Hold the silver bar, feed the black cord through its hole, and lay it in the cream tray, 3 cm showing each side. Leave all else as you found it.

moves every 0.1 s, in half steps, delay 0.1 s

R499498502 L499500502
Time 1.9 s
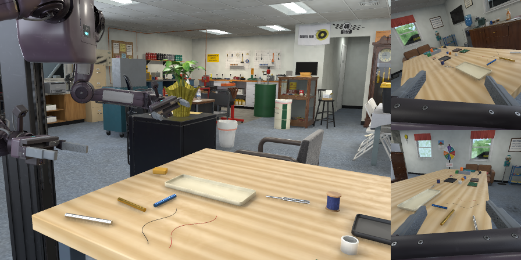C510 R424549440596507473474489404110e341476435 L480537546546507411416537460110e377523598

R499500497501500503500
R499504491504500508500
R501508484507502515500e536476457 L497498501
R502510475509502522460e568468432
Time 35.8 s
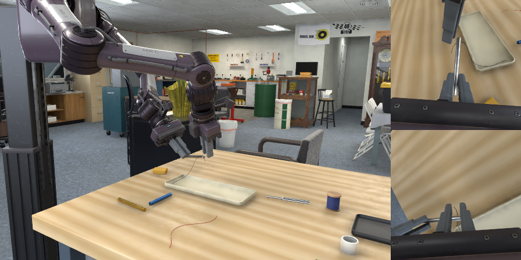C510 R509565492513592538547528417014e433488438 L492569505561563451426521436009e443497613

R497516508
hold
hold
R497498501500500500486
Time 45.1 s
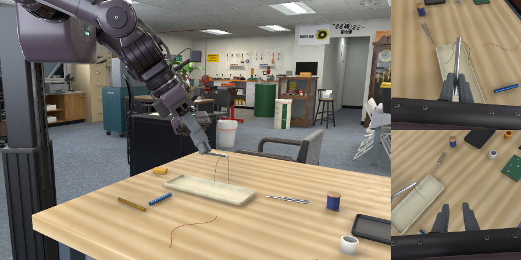C510 R503536419556582511519500402024e394448410 L507557471542572444420500440009e442497579

hold
hold
hold
L495496502
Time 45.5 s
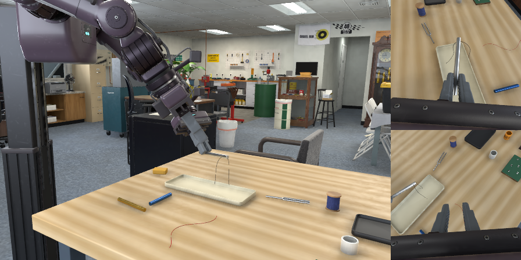C510 R503536419556582511519500402024e394448410 L507557471542572445420500440009e442497579

hold
hold
hold
hold
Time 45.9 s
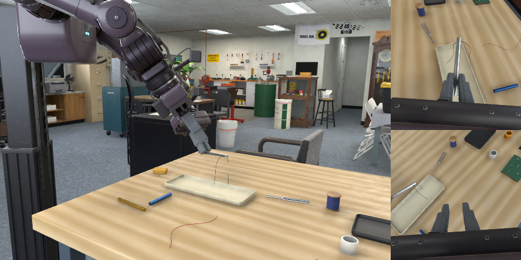C510 R503536419556582511519500402024e394448410 L507556471542572445420500440009e442497579

hold
hold
hold
Le510488495
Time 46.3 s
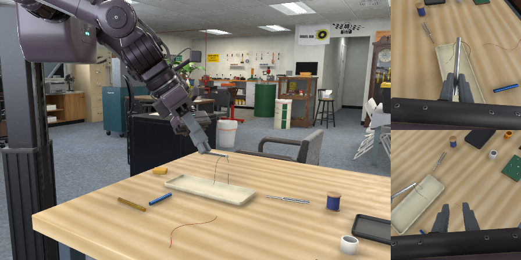C510 R503536419556582511519500402024e394448410 L507557471542572445420500440009e442497579

Le516480495
L499506504
L501518504501500503500
L498530506503498503500
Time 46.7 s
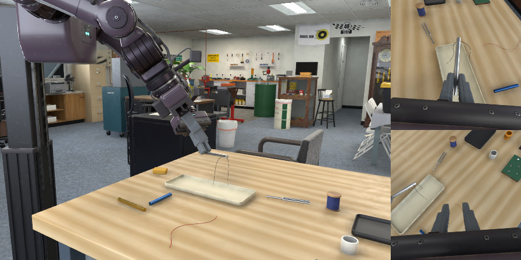C510 R503536419556582511519500402024e394449410 L507557471542572445420500440009e444495579

L495540509505496504500
L483544511505496504500
L471540516505496504500
L464532517505496504500
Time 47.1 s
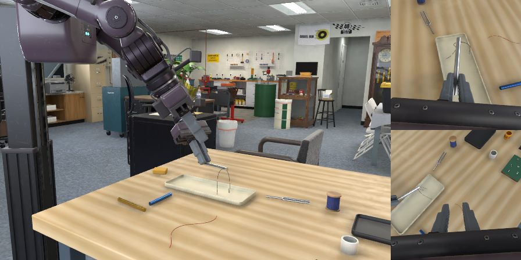C510 R503536419556582511519500402024e394449410 L506566472541575448421500438009e442495576

L461530520505498504500
L462530519505496504500
L466532514e481520500
L473530510502496501500
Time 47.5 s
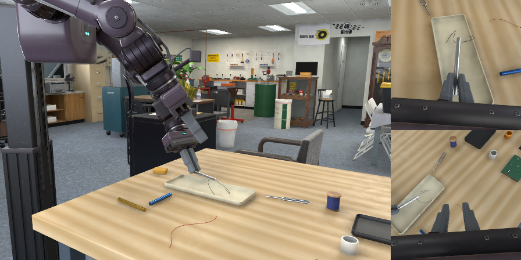C510 R502536419556582511519500402024e394449410 L499574476540578452423500436009e440499578

L483522507
L492514504
L497512503
L497508503
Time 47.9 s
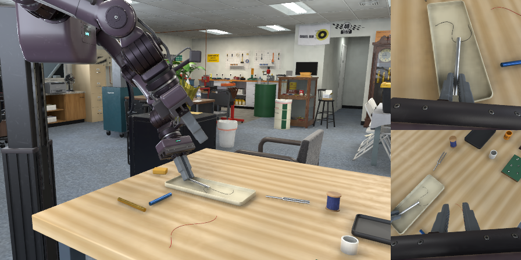C510 R502536419556582511519500402024e394449410 L495579477540579454424500435009e437502578

hold
hold
hold
L497502503500500500512
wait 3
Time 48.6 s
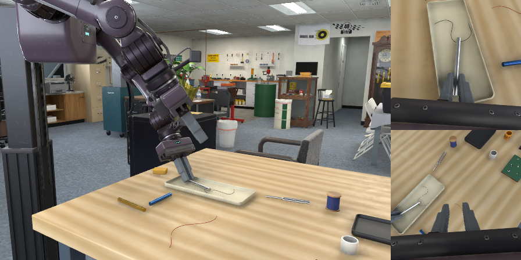C510 R502536419556582511519500402024e394449410 L495580477541579453424500435009e437502578

hold
hold
L497496503
L497480503
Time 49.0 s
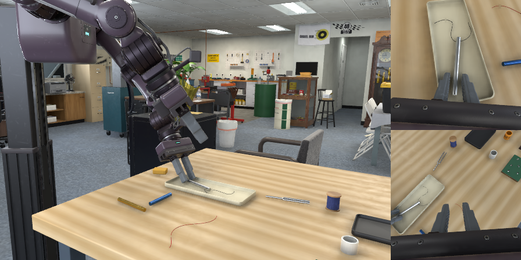C510 R502536419556582511519500402024e394449410 L495580477540579453424500435021e437502578

L496456505
L492432512498498499500
L485418520
L478414526499496497500
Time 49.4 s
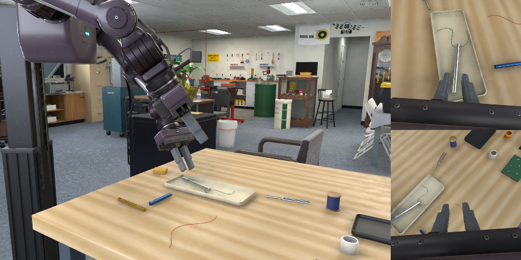C510 R503536419556582511519500402024e394449410 L494570478541578453425500434021e439502583

L478420526497496497500e499506540
L482438521
L488458515498498499500
L494480506
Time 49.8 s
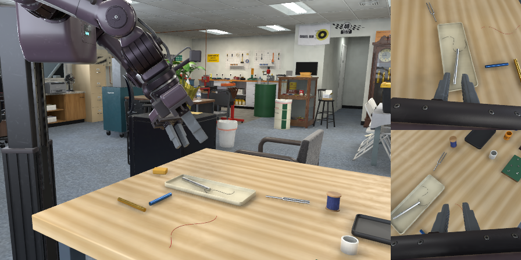C510 R502536420556582511519500402024e394448410 L490554483543577453426500432021e439503593

hold
hold
hold
hold
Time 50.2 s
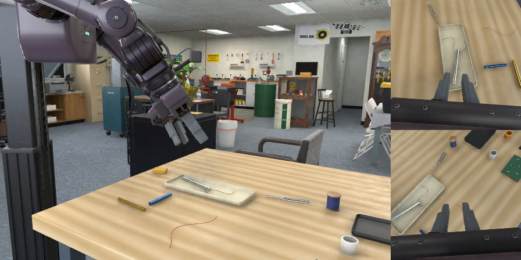C510 R503536419556582511519500402024e394449410 L489553483543577453427500432021e439503594

hold
hold
hold
hold
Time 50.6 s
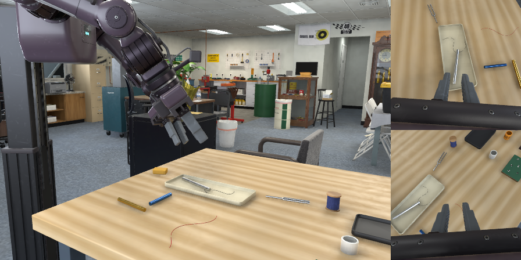C510 R503536419556582511519500402024e394448410 L489553483543577453427500432021e439503594

hold
hold
hold
hold
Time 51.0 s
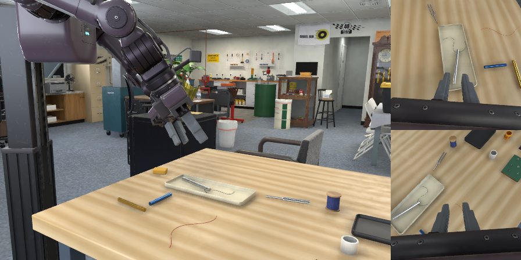C510 R503536419556582511519500402024e394448410 L489553483543577453427500432021e439503594

done
